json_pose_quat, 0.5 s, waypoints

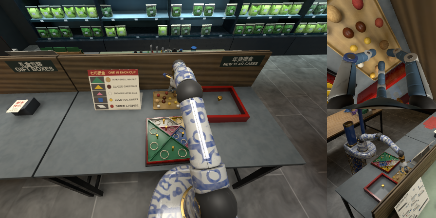R 759 23 97, 31 -2 -95, 43 -89 16, 29, tips 0 -23 147, 20 11 147, -19 11 147. Base. Camera 18 147 750, 65 -3 -76, -5 -100 0
{"arm": {"position": [0.759, 0.023, 0.097], "rotation": [0.046, 0.961, 0.228, 0.148], "gripper": 0.029, "thumb": [0.000, -0.023, 0.147], "index": [0.020, 0.011, 0.147], "middle": [-0.019, 0.011, 0.147]}, "base": [0.000, 0.000, 0.000]}

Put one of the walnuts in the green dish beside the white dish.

{"arm": {"position": [0.778, 0.016, 0.089], "rotation": [0.044, 0.955, 0.252, 0.153], "gripper": 0.030, "middle": [-0.020, 0.011, 0.147]}}
